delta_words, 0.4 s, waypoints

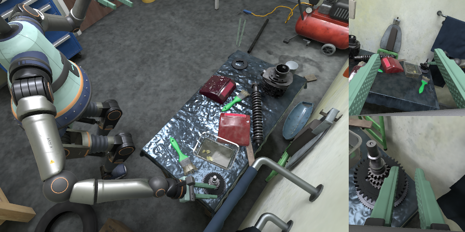R 46 828 165, 81 58 3, 4 -1 -100, 24. L -275 463 844, 76 7 -65, -58 -39 -72, 80. Camera 905, -10 85 52, 99 12 0

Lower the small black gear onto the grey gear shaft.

R left 52 up 37 near 2 open 46 L right 0
